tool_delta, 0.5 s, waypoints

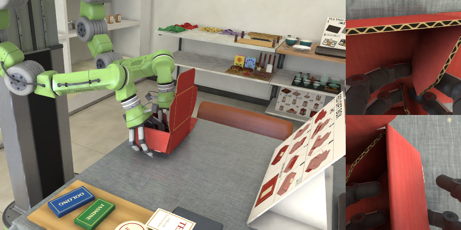R -31 514 854, 48 86 -15, -42 7 -90, 62, tips 18 -30 131, 18 47 146, -18 29 130, -18 -28 130. L 27 528 1022, 17 98 -7, 44 -1 90, 0, tips 21 16 147, 18 3 139, -18 -3 143, -18 13 146. Base. Camera 551, 3 42 91, 100 -6 0

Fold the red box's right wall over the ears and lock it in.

R490513513511489506501t500500500i500500500m500497499r500500501 L506497512502502501500t500477490i500515490m500512494r500477490 B500500500
